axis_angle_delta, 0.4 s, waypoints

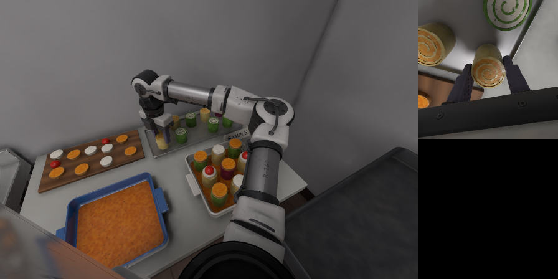R 603 373 56, 0 0 -100, -15 -99 0, 45. Base. Head 22 45. Camera 246 31 508, 65 26 -71, 37 -93 0

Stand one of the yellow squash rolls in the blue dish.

position: -7.3 0.0 4.0; rotation: -0.27 -0.27 0.93 0.1; gripper: 4.2
base: 0.0 0.0 0.0
